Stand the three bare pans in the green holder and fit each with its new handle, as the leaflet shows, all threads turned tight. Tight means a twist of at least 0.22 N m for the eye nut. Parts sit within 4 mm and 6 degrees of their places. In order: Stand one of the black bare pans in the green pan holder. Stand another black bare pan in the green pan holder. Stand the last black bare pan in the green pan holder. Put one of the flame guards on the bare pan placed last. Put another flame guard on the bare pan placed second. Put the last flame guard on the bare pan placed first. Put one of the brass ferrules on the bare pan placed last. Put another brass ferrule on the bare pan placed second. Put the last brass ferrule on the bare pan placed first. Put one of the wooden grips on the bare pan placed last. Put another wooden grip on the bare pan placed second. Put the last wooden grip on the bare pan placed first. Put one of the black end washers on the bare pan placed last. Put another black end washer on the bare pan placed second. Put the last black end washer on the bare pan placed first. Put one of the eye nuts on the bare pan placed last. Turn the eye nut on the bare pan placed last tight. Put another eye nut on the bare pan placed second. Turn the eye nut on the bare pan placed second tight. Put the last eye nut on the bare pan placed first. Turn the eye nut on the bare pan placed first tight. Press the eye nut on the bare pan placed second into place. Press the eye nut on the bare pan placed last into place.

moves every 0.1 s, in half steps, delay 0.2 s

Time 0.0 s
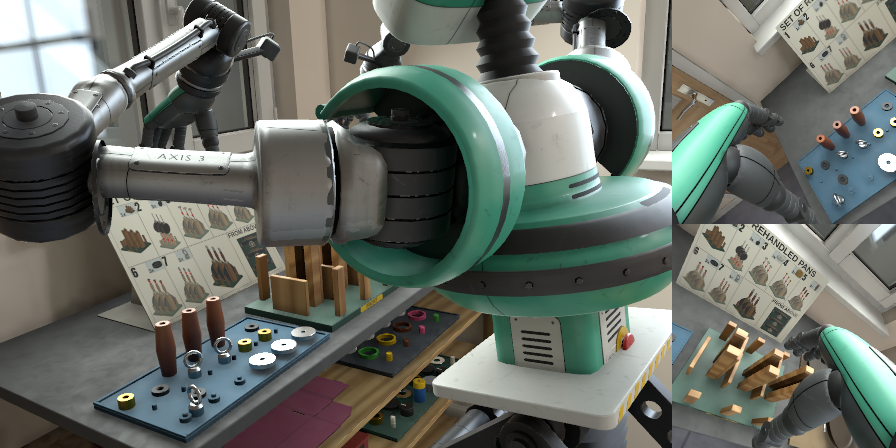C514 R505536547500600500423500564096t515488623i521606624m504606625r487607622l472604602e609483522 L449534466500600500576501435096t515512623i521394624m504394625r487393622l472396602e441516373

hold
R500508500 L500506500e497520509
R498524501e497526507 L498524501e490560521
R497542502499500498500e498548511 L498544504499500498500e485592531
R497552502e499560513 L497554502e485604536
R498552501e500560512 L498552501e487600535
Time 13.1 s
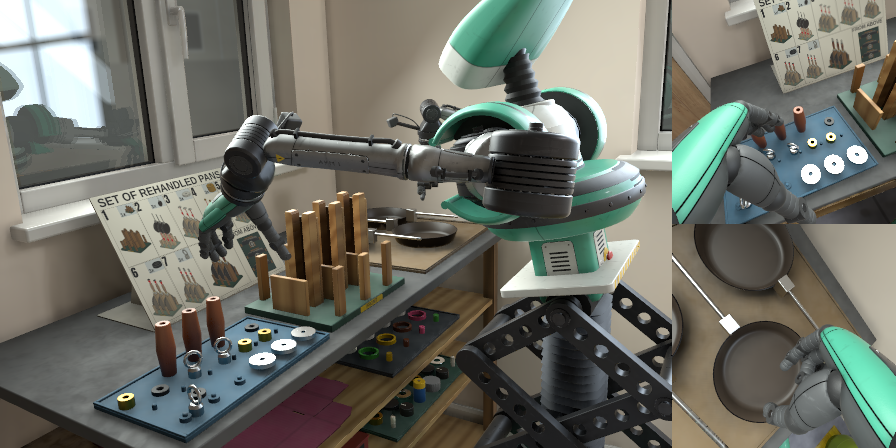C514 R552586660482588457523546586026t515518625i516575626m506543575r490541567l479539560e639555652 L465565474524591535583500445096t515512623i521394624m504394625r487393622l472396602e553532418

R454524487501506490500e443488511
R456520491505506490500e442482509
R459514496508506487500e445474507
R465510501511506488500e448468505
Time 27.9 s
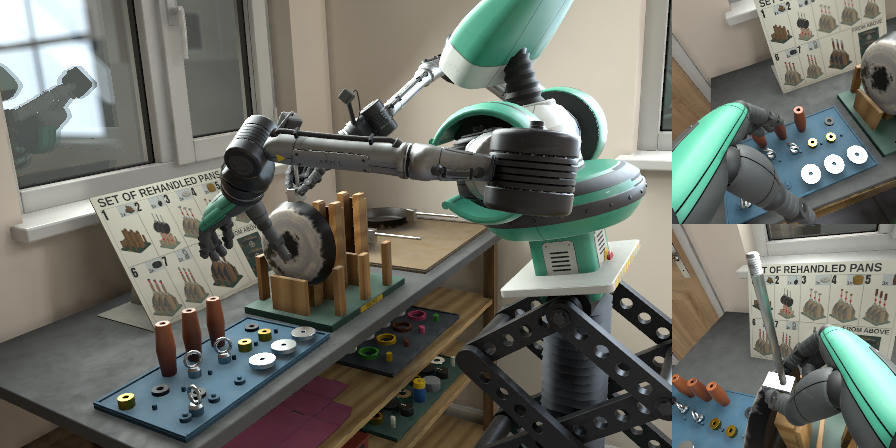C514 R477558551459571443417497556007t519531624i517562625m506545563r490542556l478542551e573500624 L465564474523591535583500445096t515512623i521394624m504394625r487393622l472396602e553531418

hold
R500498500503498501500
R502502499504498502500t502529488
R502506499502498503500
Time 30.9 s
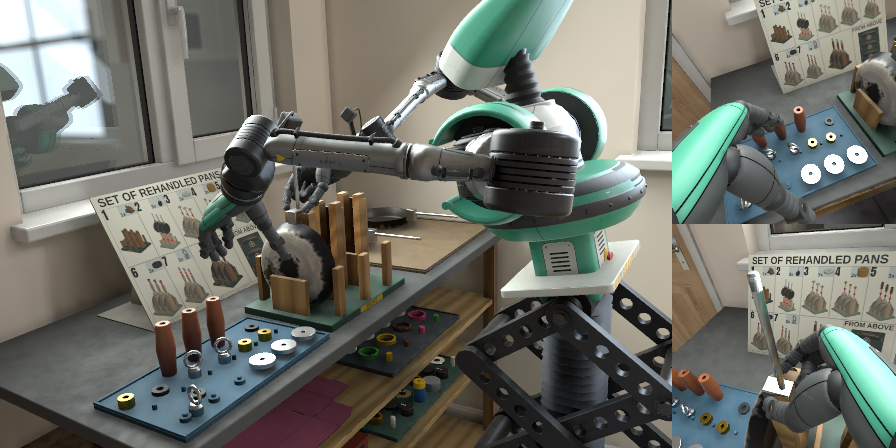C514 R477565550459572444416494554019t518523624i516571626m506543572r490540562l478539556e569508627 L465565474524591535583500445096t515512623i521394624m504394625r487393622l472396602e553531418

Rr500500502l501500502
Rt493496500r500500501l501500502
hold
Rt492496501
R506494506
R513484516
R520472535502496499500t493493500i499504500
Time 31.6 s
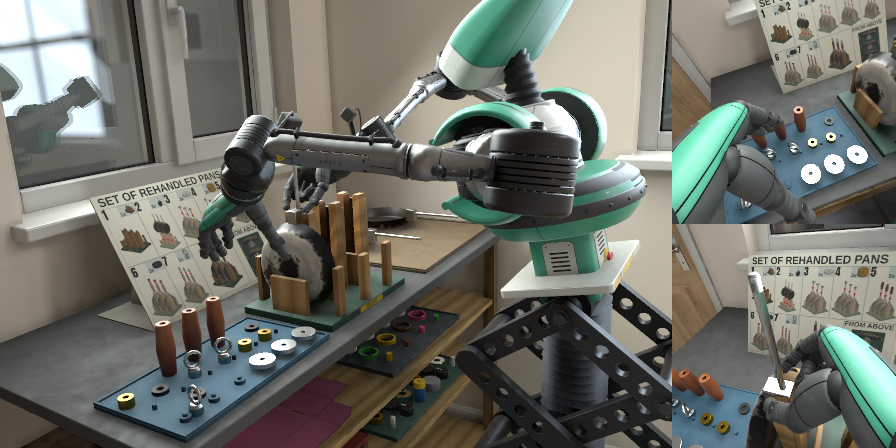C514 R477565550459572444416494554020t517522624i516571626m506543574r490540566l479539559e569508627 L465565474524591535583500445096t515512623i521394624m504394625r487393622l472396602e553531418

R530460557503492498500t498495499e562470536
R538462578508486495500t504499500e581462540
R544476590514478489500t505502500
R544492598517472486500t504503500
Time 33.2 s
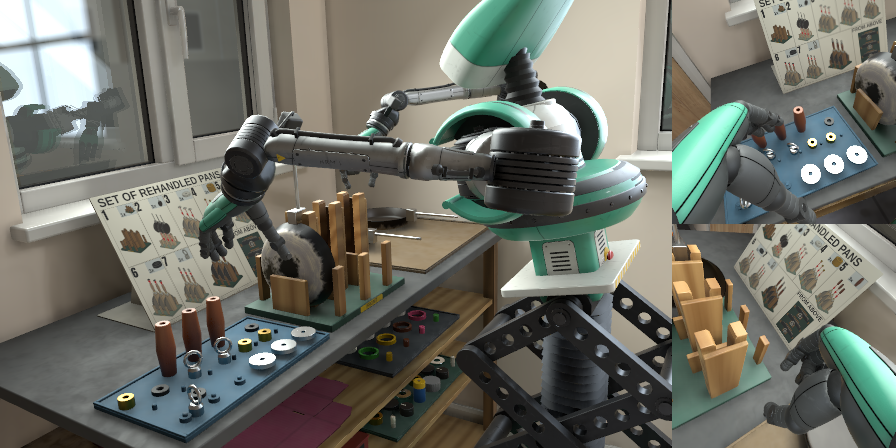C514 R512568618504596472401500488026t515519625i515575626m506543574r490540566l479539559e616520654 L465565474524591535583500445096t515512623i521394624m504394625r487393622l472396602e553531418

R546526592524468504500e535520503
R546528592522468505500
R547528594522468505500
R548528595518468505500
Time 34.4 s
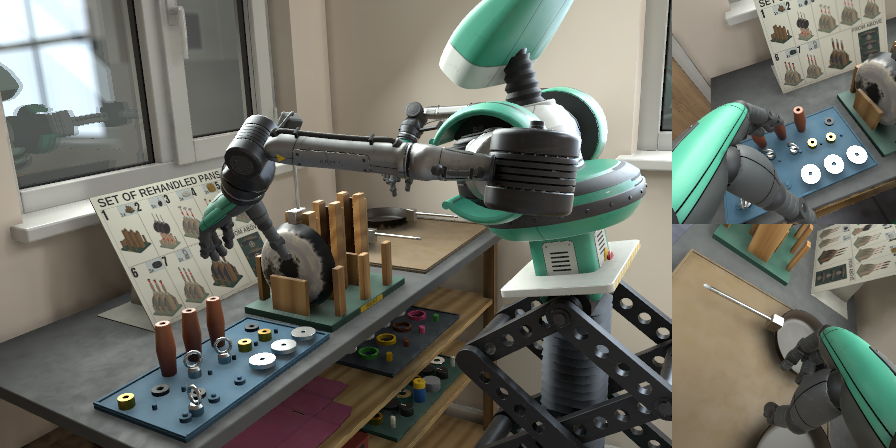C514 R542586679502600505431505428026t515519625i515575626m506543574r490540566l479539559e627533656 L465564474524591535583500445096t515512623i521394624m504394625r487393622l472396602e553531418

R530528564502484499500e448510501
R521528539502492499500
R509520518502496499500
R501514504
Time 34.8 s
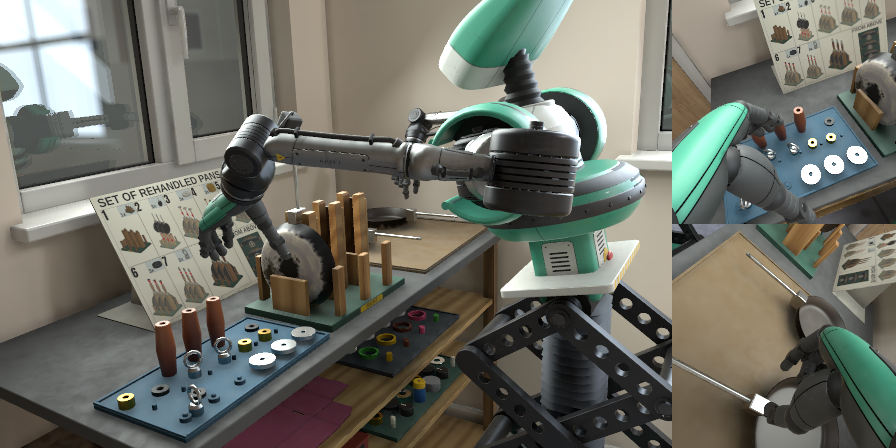C514 R550592697500600506445505417026t515519625i515575626m506543574r490540566l479539559e616536656 L465564474524591535583500445096t515512623i521394624m504394625r487393622l472396602e553531418

hold
hold
hold
hold
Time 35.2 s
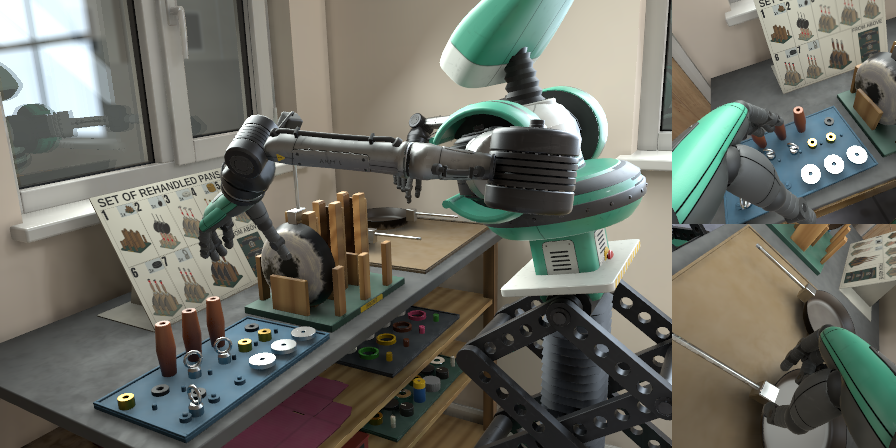C514 R551596699501600506447506416026t515519625i515575626m506543574r490540566l479539559e613537656 L465565474524591535583500445096t515512623i521394624m504394625r487393622l472396602e553531418

R500514500
R501530502
R499544503
R499550503499500503500
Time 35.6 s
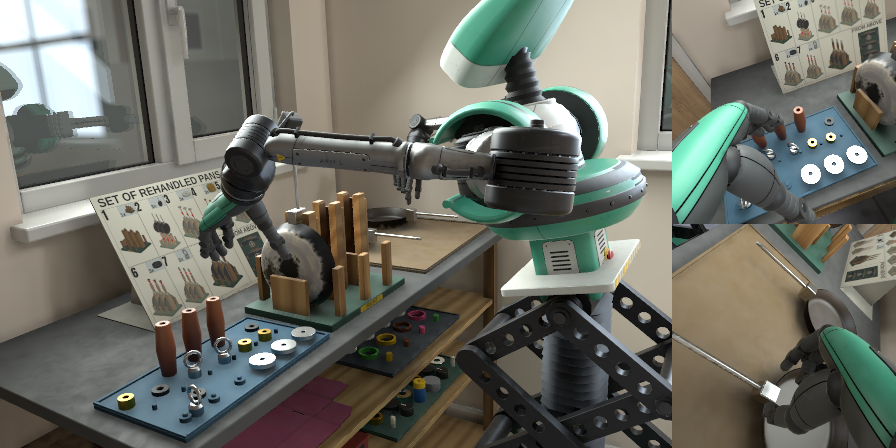C514 R551597699501600506446506416026t515519625i515575626m506543574r490540566l479539559e613537656 L466564474523591535583500445096t515512623i521394624m504394625r487393622l472396602e553531418

R500544500
R500530500
R500516500
R500510500
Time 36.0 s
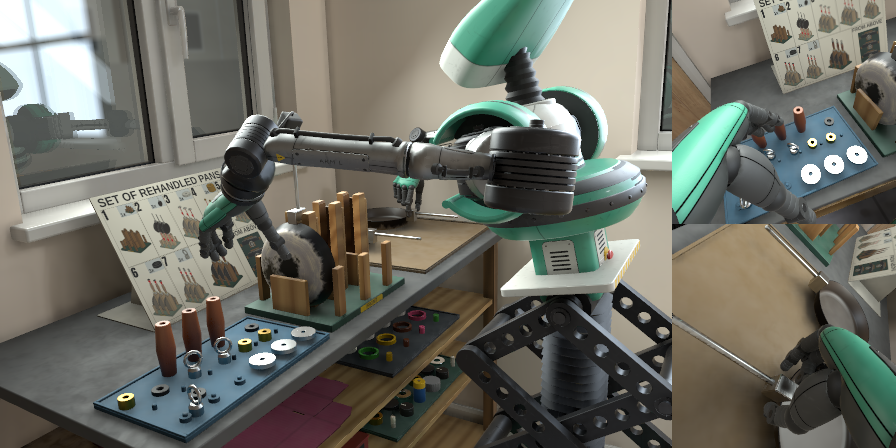C514 R551607699500600506446505416026t515519625i515575626m506543574r490540566l479539559e612542656 L465564474524591535583500445096t515512623i521394624m504394625r487393622l472396602e553531418

hold
hold
Rt500503500i500495500
Rt500505500i500493500
Rt500505500i500493500
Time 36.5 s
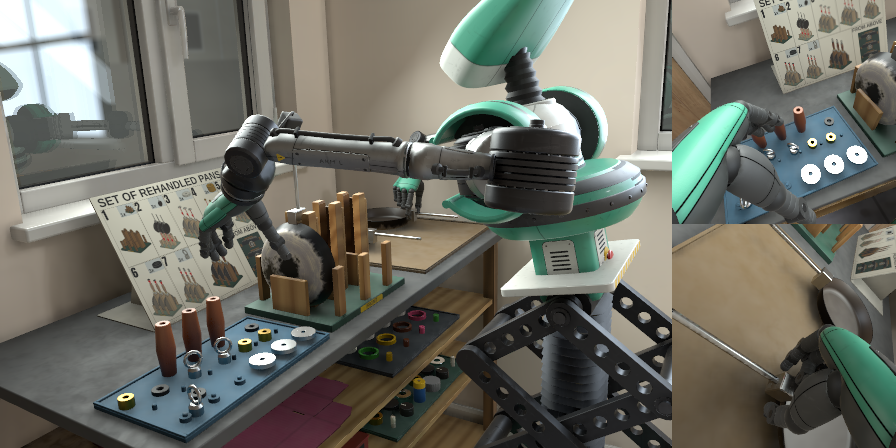C514 R551609699500600506446505416026t515519625i515575626m506543574r490540566l479539559e611543656 L465564474523591535583500445096t515512623i521394624m504394625r487393622l472396602e553531418

Rt500505500i500492500
Rt500505500i500493500
Rt500505500i500492500
Rt500505500
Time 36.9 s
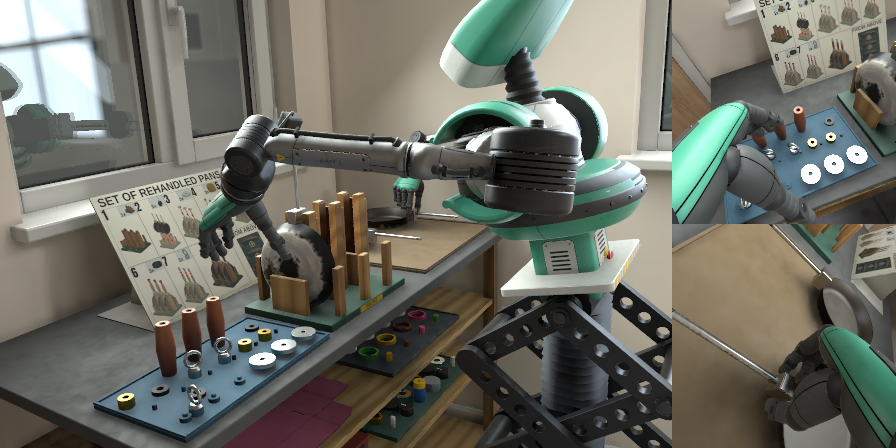C514 R551609699500600506446505416016t515524625i515567626m506543574r490540566l479539559e611543656 L465564474524591535583500445096t515512623i521394624m504394625r487393622l472396602e553531418

Rt500505500i500498499
Rt501505498i502490497
Rt502516495i504479493m500500497r500500498l500500498
Rt503526490i506470487r500500497
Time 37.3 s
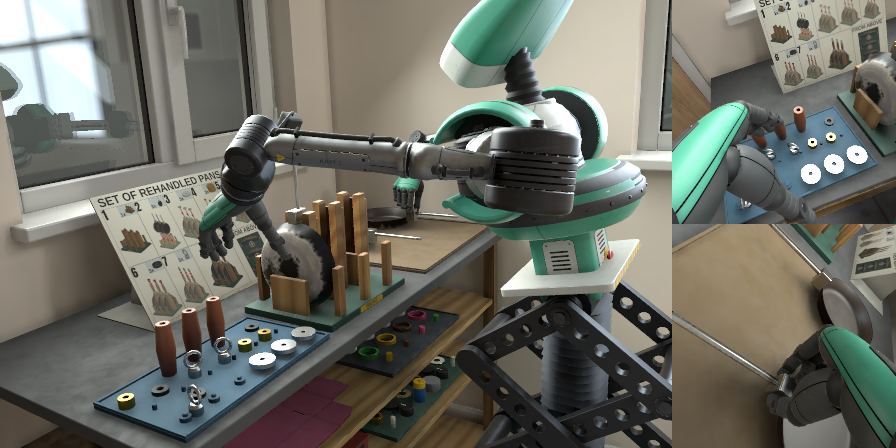C514 R551609699500600506446505416009t515529625i515563626m506543575r490540566l479539559e611543656 L465564474524591535583500445096t515512623i521394624m504394625r487393622l472396602e553531418

Rt503531488i505469486m500500497r500500497l501500497
Rm500500497r500500497
R500500500m500500497r500500497l501501497
Rm500500497r500500497
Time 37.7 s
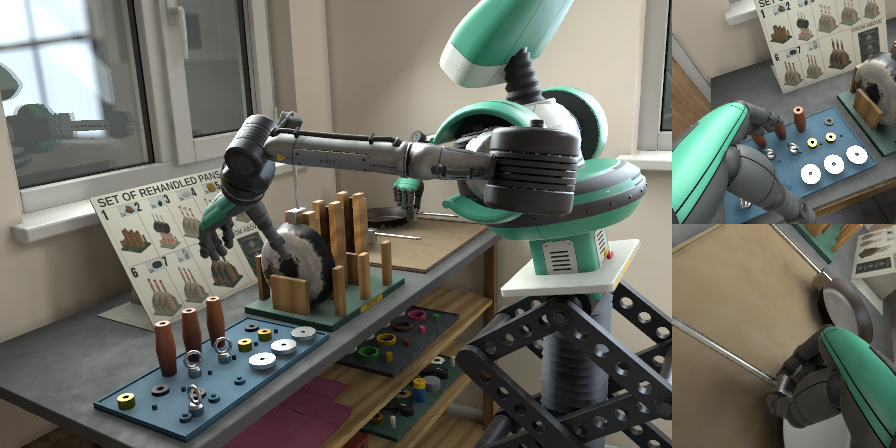C514 R551609699500600506446505416008t515529624i516559626m506544571r490540563l479539557e611543656 L465564474524591535583500445096t515512623i521394624m504394625r487393622l472396602e553531418

Rm500500497r500500497l500500498
Rm500500497r500501497l500500498
hold
Rm500500497r500501498l500501498
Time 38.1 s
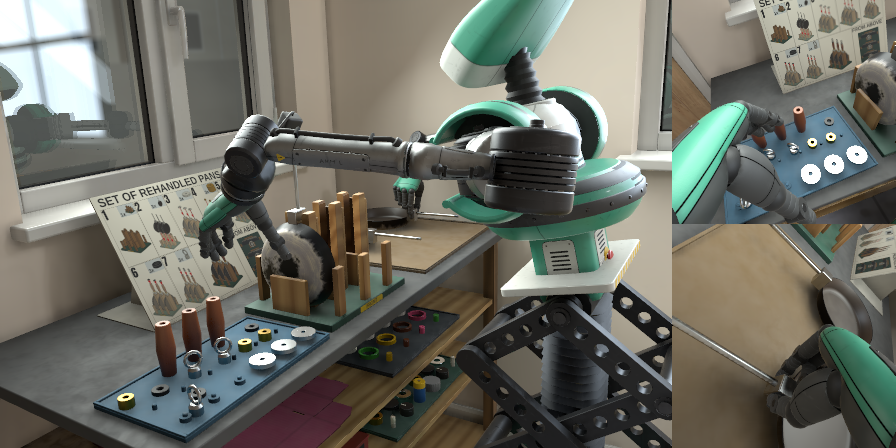C514 R551609699499600506446505416008t515529624i516559626m506544567r490540559l479540554e611543656 L465564474523591535583500445096t515512623i521394624m504394625r487393622l472396602e553531418

hold
R502502499
Rm500501498r499501499l500501499
hold
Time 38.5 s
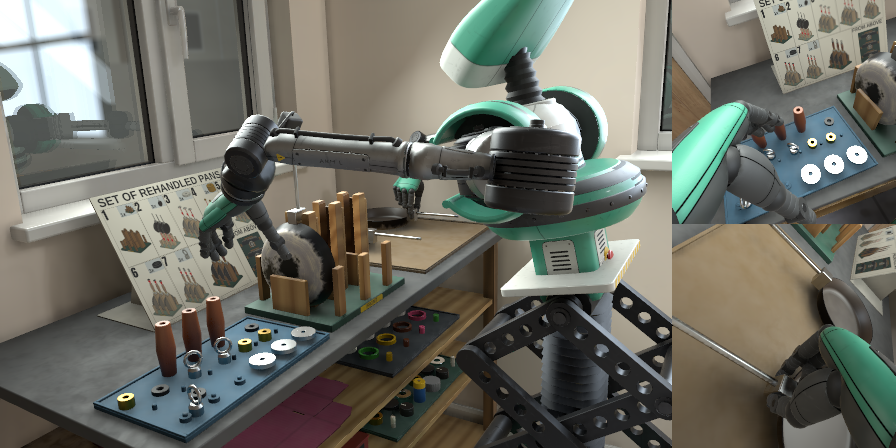C514 R551609699499600506446505416008t515529625i516559626m506544564r490541557l479541552e611543656 L465564474524591535583500445096t515512623i521394624m504394625r487393622l472396602e553531418

hold
R498496497499502498500t504530488r500502499
R494490494497506499500
R490480488496510501500
R484470482496516501500
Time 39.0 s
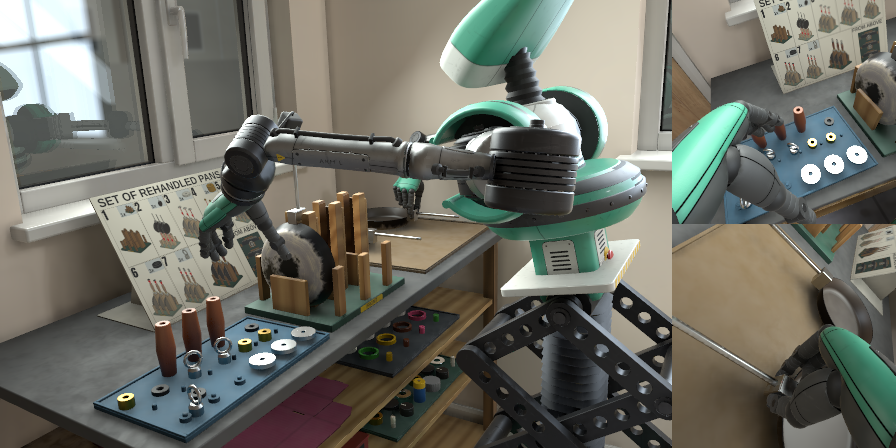C514 R551609699500600506446505416008t515529625i516559626m507545563r490542556l478541551e611543656 L465564474524591535583500445096t515512623i521394624m504394625r487393622l472396602e553531418

R480464477494520499500
R479458475493524500500e524478504
R478458476492526498500e520478501
R475458476491526497500e514482500
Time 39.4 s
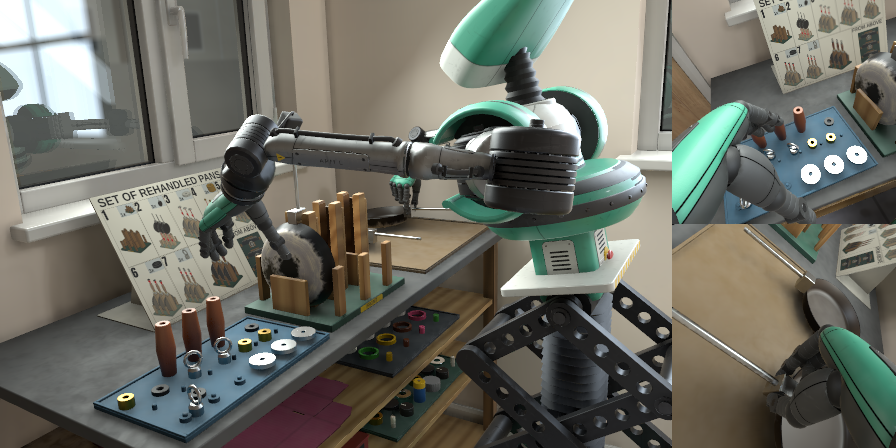C514 R548604696501600502437502422008t516529624i516560626m507545562r490543556l478541551e615541656 L465564474524591535583500445096t515512623i521394624m504394625r487393622l472396602e553531418

R470458476491528497500e510486501
R468458476490530495500e504482499
R467456479488532493500e500486500
R466456481486532493500e496488498
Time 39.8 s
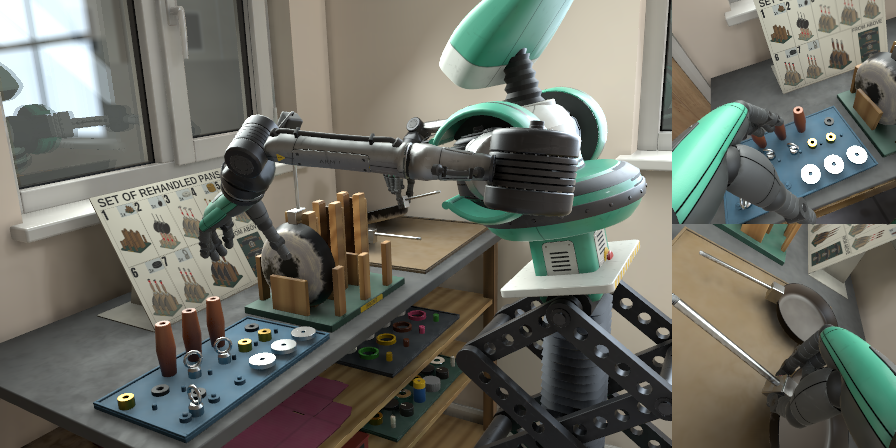C514 R542595690503600495423499436008t516529624i516560626m507545562r490543556l478541551e618537657 L465565474524591535583500445096t515512623i521394624m504394625r487393622l472396602e553531418

R469458485485532491500e490490499
R468458487483532492500e483482499
R471462492481530493500e482488498
R473460496480530494500
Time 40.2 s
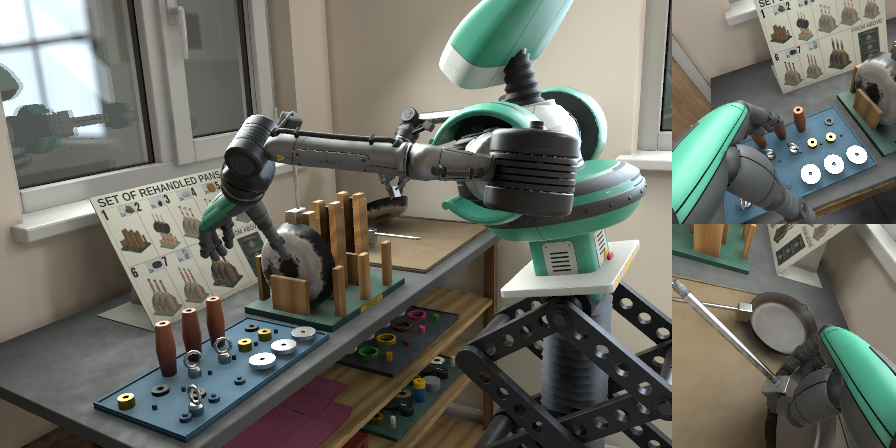C514 R536586686507598484411499455008t516529624i516560626m507545562r490543556l478541551e617534656 L465564474524591535583500445096t515512623i521394624m504394625r487393622l472396602e553531418

R478466495477528494500
R480468499474528493500
R484470501473526496500e482510502
R487470502473526496500e489520502
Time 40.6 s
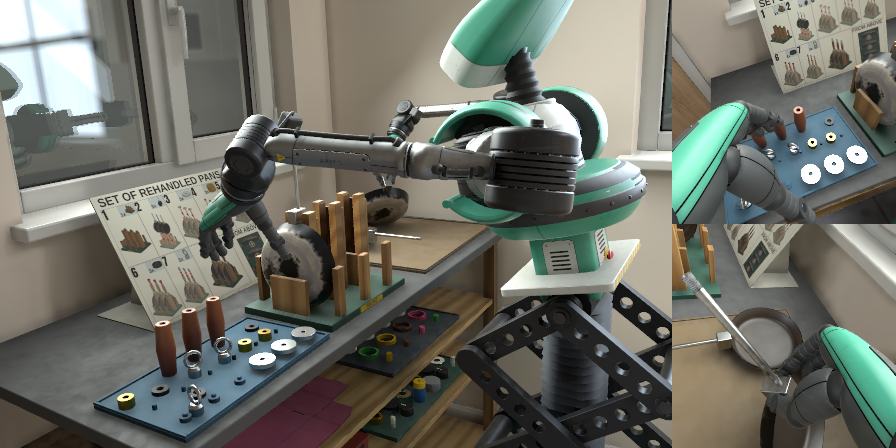C514 R530579684507594467403498476008t516529624i516560626m507545562r490543556l478541551e613532656 L465564474523591535583500445096t515512623i521394624m504394625r487393622l472396602e553531418

R489470502472524497500
R493470504473524499500
R498464504471524500500e506516501
R499458503471526500500
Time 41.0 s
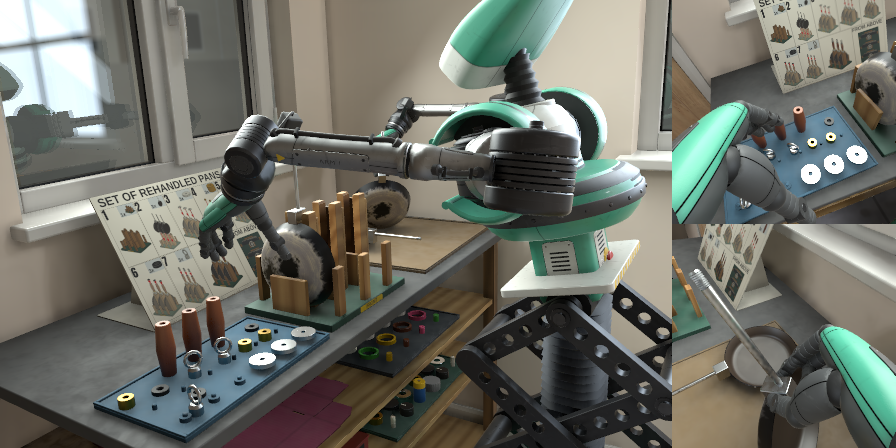C514 R527572684502585447400499494008t516529624i516560626m507545562r490543556l478541551e610535656 L465565474524591535583500445096t515512623i521394624m504394625r487393622l472396602e553531418

R501456504471526502500
R501450502472524504500e523508502
R502450499472522504500
R502448492473522506500
